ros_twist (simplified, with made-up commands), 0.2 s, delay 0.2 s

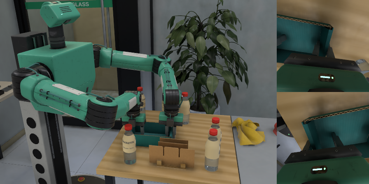R 420 44 793, 3 0 -100, 98 19 3, 62. L 592 80 808, -2 -1 -100, 98 18 -2, 21. Base. Camera 949 -1062 1493, -39 85 -35, 92 40 -4

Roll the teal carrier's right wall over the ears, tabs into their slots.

right_twist: {linear: {x: 0.002, y: 0.000, z: -0.001}, angular: {x: 0.00, y: 0.00, z: 0.00}}
right_gripper: {position: 0.062}
left_twist: {linear: {x: 0.002, y: 0.000, z: 0.006}, angular: {x: 0.00, y: 0.00, z: 0.00}}
left_gripper: {position: 0.011}
cmd_vel: {linear: {x: 0.000, y: 0.000}, angular: {z: 0.00}}
